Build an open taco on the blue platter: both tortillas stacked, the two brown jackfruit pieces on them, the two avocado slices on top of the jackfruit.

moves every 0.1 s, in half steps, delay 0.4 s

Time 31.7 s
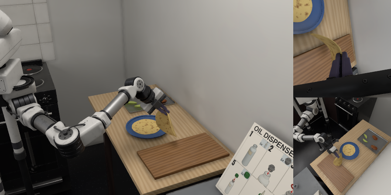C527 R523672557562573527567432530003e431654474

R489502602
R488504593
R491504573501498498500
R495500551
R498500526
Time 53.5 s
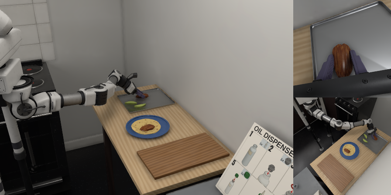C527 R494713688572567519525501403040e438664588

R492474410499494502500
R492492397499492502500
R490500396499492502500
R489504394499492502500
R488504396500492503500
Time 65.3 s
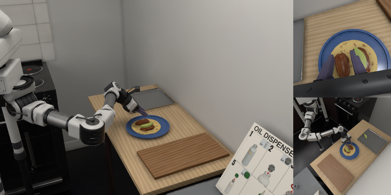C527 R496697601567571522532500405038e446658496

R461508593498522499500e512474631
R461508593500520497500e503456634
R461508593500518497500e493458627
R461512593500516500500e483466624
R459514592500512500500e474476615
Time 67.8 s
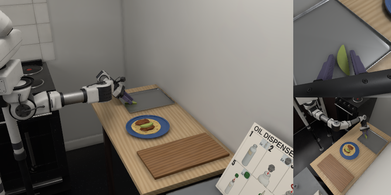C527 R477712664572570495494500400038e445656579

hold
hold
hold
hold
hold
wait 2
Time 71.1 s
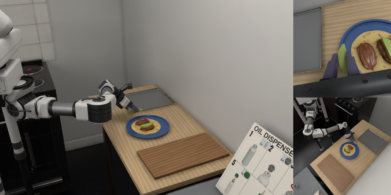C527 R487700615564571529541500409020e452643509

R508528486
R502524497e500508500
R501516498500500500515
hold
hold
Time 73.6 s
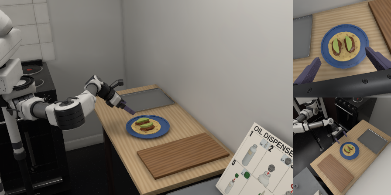C527 R477680583564570530542500409110e432629477

hold
hold
hold
hold
hold
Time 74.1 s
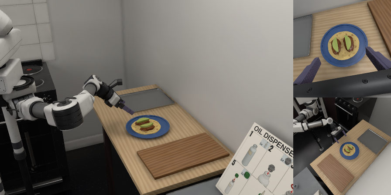C527 R476680583564571530542500409110e431629476

hold
hold
hold
hold
hold
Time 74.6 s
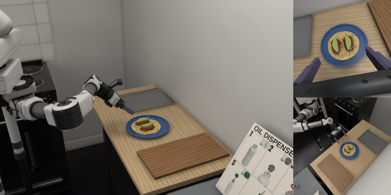C527 R476680583564571530542500409110e431629476

done
